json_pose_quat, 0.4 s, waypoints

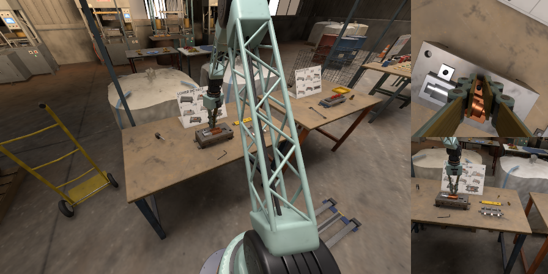R 828 -249 114, 0 0 -100, 30 -95 0, 14. Base. Camera 56 174 775, 67 -32 -67, -43 -90 0
{"arm": {"position": [0.828, -0.249, 0.114], "rotation": [0.001, -0.989, -0.151, 0.000], "gripper": 0.014}, "base": [0.000, 0.000, 0.000]}

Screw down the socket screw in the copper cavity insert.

{"arm": {"position": [0.827, -0.246, 0.113], "rotation": [0.000, -0.963, -0.268, 0.000]}}
